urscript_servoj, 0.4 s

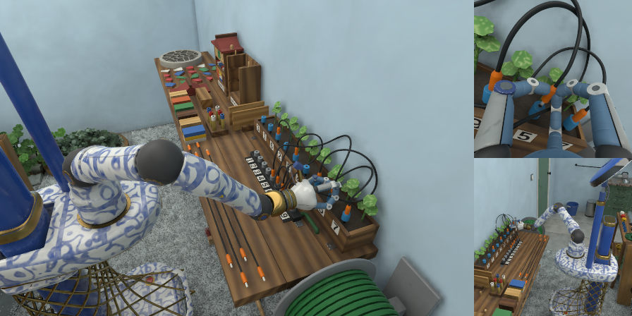R joints 52 62 35 95 -38 -50 81, 745 -225 154, 100 -1 -2, -1 -100 1, 6, tips 0 -13 131, 8 8 132, -3 8 132. Torso joints 520. Base. Camera 278 -726 750, 24 76 -61, 95 -32 -3
servoj([0.9152, 1.0820, 0.6119, 1.6660, -0.6658, -0.8669, 1.4101])
rq_move(244)
set_thumb([0.000, -0.013, 0.131])
set_index([0.008, 0.008, 0.132])
set_middle([-0.003, 0.008, 0.132])
set_torso([0.520])
set_base([0.000, 0.000, 0.0000])

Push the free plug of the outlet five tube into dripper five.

servoj([0.9179, 1.1180, 0.6179, 1.6481, -0.6829, -0.8870, 1.4313])
rq_move(217)
set_thumb([0.000, 0.011, 0.112])
set_index([-0.019, -0.011, 0.099])
set_middle([0.019, -0.011, 0.099])
set_base([0.000, 0.000, 0.0003])
